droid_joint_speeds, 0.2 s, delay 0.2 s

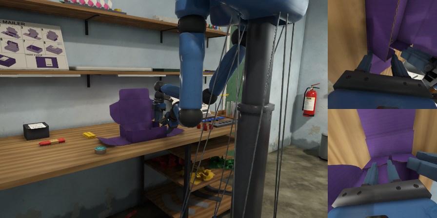R joints -22 20 84 -1 -102 -60, 532 -35 87, 5 -1 -100, -99 15 -5, 28. L joints -40 -14 106 -18 -50 -60, 435 -15 58, 67 -26 -69, 67 -18 72, 53. Torso joints 732. Base. Camera -533 974 424, 70 -69 -17, -70 -71 2

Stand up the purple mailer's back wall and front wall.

[-0.12, -0.30, 0.36, -0.24, 0.32, 0.08, 0.70, 0.00, 0.00, 0.00, 0.00, 0.00, 0.00, 0.45, 0.000, 0.000, 0.000, 0.00]
